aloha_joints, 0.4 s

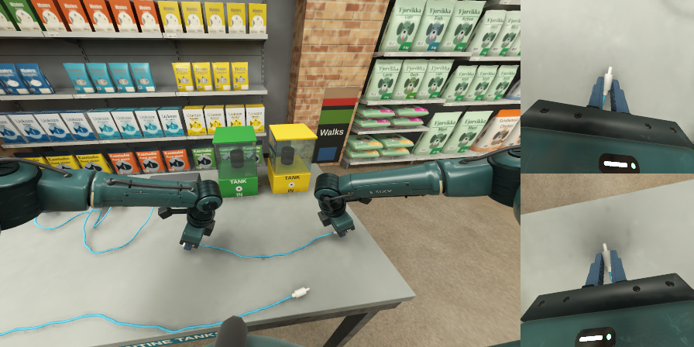R joints 98 47 -121 106 -106 85 -32, 440 -314 27, 2 -42 -91, -100 -6 0, 13. L joints 94 22 -116 96 82 -88 157, 457 160 27, 5 42 -91, 99 -13 0, 13. Torso joints 400. Base. Camera 117 -11 496, 82 -11 -56, -13 -99 0
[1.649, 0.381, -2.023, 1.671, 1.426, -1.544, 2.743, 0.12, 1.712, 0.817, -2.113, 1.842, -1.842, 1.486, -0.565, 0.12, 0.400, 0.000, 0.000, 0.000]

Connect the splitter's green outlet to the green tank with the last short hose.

[1.702, 0.417, -2.037, 1.725, 1.346, -1.484, 2.477, 0.00, 1.730, 0.707, -2.082, 1.864, -1.881, 1.462, -0.738, 0.00, 0.400, 0.000, 0.000, 0.000]
